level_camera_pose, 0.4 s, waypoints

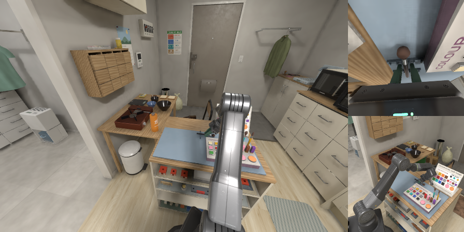R 255 607 711, -55 83 11, -20 0 -98, 22. Base. Camera 639, 0 52 85, 100 0 0
R564652428445583511480500402022 B500500500

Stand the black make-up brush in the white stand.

R564652428445583511480500402000
